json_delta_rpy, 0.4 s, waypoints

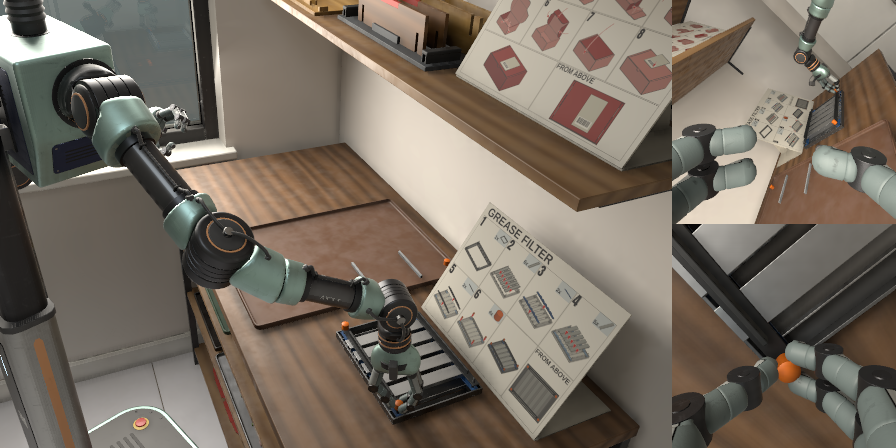R 323 -721 44, 5 -10 -99, 58 -81 11, 3, tips 0 -11 144, 12 9 146, -12 10 146. L 354 48 324, 5 -100 -1, -63 -2 -78, 33, tips 0 26 129, 12 -24 130, -12 -24 130. Base. Camera -358 -1225 974, 60 60 -53, 72 -69 2

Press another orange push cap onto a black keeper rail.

{"right": {"position": {"x": 0.1, "y": -0.4, "z": 3.1}, "rotation": {"roll": 0.2, "pitch": 0.0, "yaw": -0.1}, "grip": 0.07, "thumb": {"thumb_x": 0.0, "thumb_y": -3.4, "thumb_z": 0.4}, "index": {"index_x": 0.0, "index_y": 3.2, "index_z": 0.3}, "middle": {"middle_x": 0.0, "middle_y": 3.2, "middle_z": 0.2}}, "left": {"position": {"x": 0.9, "y": -1.5, "z": -0.1}, "thumb": {"thumb_x": 0.0, "thumb_y": 0.1, "thumb_z": -0.1}, "index": {"index_x": 0.0, "index_y": -0.2, "index_z": 0.0}, "middle": {"middle_x": 0.0, "middle_y": -0.2, "middle_z": 0.0}}}
